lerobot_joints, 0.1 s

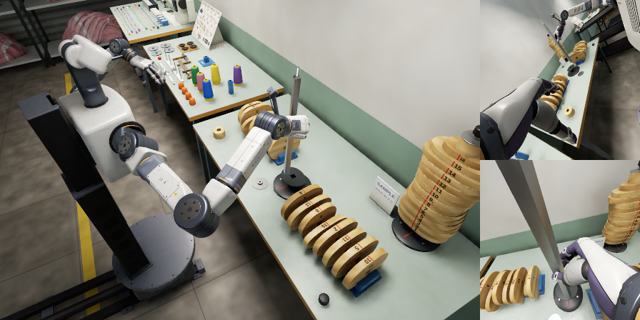R joints 131 95 -110 104 89 -55 65, 539 -469 374, 43 59 -68, 80 -60 -1, 16, tips 13 30 126, 21 61 127, 3 62 127, -10 40 62, -21 39 56. L joints 7 69 26 130 121 -78 -26, 355 251 334, 12 -32 -94, -32 88 -34, 96, tips 15 12 123, 21 -106 124, 4 -106 125, -13 -107 122, -28 -104 102. Torso joints 593. Base. Camera -110 -998 998, 44 58 -69, 76 -65 -6
{"right_j1.pos": 131.3, "right_j2.pos": 94.7, "right_j3.pos": -110.3, "right_j4.pos": 104.3, "right_j5.pos": 89.5, "right_j6.pos": -54.5, "right_j7.pos": 64.6, "right_grip.pos": 17, "right_thumb_x.pos": 12.6, "right_thumb_y.pos": 30.2, "right_thumb_z.pos": 126.5, "right_index_x.pos": 21.2, "right_index_y.pos": 60.6, "right_index_z.pos": 127.2, "right_middle_x.pos": 3.3, "right_middle_y.pos": 61.9, "right_middle_z.pos": 126.8, "right_ring_x.pos": -9.8, "right_ring_y.pos": 40.1, "right_ring_z.pos": 62.2, "right_little_x.pos": -20.7, "right_little_y.pos": 39.5, "right_little_z.pos": 56.5, "left_j1.pos": 6.6, "left_j2.pos": 68.8, "left_j3.pos": 26.2, "left_j4.pos": 129.6, "left_j5.pos": 121.3, "left_j6.pos": -77.8, "left_j7.pos": -25.7, "left_grip.pos": 100, "left_thumb_x.pos": 15.0, "left_thumb_y.pos": 12.0, "left_thumb_z.pos": 123.1, "left_index_x.pos": 21.1, "left_index_y.pos": -105.7, "left_index_z.pos": 124.2, "left_middle_x.pos": 4.0, "left_middle_y.pos": -106.2, "left_middle_z.pos": 125.3, "left_ring_x.pos": -12.5, "left_ring_y.pos": -106.9, "left_ring_z.pos": 121.5, "left_little_x.pos": -28.1, "left_little_y.pos": -104.4, "left_little_z.pos": 102.2, "t1.pos": 592.5, "forward.pos": 0.0, "left.pos": 0.0, "turn_left.pos": 0.0}

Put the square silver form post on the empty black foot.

{"right_j1.pos": 128.2, "right_j2.pos": 89.9, "right_j3.pos": -113.1, "right_j4.pos": 95.9, "right_j5.pos": 103.1, "right_j6.pos": -49.0, "right_j7.pos": 48.5, "right_grip.pos": 2, "right_thumb_x.pos": 15.4, "right_thumb_y.pos": 39.6, "right_thumb_z.pos": 124.8, "right_index_x.pos": 20.8, "right_index_y.pos": 54.4, "right_index_z.pos": 125.6, "right_middle_x.pos": 3.6, "right_middle_y.pos": 58.5, "right_middle_z.pos": 125.6, "right_ring_x.pos": -10.0, "right_ring_y.pos": 40.3, "right_ring_z.pos": 61.8, "right_little_x.pos": -20.2, "right_little_y.pos": 39.4, "right_little_z.pos": 56.6, "left_j1.pos": 6.5, "left_j2.pos": 68.7, "left_j3.pos": 26.4, "left_j4.pos": 129.6, "left_j5.pos": 121.3, "left_j6.pos": -77.9, "left_j7.pos": -25.7, "left_grip.pos": 100, "left_thumb_x.pos": 15.0, "left_thumb_y.pos": 11.9, "left_thumb_z.pos": 123.1, "left_index_x.pos": 21.1, "left_index_y.pos": -105.6, "left_index_z.pos": 124.2, "left_middle_x.pos": 4.0, "left_middle_y.pos": -106.2, "left_middle_z.pos": 125.3, "left_ring_x.pos": -12.6, "left_ring_y.pos": -106.9, "left_ring_z.pos": 121.5, "left_little_x.pos": -28.2, "left_little_y.pos": -104.4, "left_little_z.pos": 102.2, "t1.pos": 592.6, "forward.pos": 0.1, "left.pos": 0.0, "turn_left.pos": 0.0}
